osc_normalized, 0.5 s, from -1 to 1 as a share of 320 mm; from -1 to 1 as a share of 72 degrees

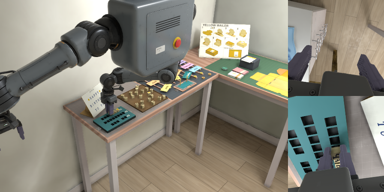R 373 -47 44, 0 0 -100, 100 -1 0, 18. L 337 526 185, 0 0 -100, 0 -100 0, 94. Base. Camera -710 743 977, 60 -60 -53, -71 -71 0

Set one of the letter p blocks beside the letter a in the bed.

[0.001, 0.000, -0.036, -0.005, -0.004, 0.000, 1.00, 0.000, 0.000, 0.000, 0.000, 0.000, 0.000, -1.00, 0.000, 0.000, 0.000]
